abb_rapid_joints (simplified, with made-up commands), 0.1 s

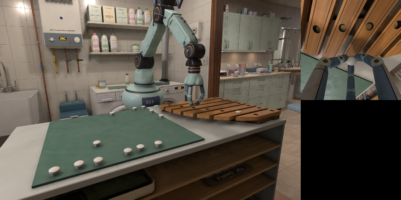R joints -3 36 96 -1 43 4, 529 25 88, 0 -1 -100, 100 0 0, 20, tips 0 -17 146, 17 10 146, -15 9 146. Torso joints 317. Base. Camera 1203 -534 294, -88 42 -21, 43 90 -3
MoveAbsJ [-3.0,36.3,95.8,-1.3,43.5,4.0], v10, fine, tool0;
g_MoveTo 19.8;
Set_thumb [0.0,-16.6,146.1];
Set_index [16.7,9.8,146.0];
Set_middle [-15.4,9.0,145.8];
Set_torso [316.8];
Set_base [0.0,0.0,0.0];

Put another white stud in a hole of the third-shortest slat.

MoveAbsJ [-8.3,38.0,92.3,-1.4,45.2,9.3], v300, fine, tool0;
g_MoveTo 5.0;
Set_thumb [0.0,-2.6,138.8];
Set_index [-0.9,-0.7,135.6];
Set_middle [2.0,-0.9,136.0];
Set_base [-0.1,-0.1,0.0];
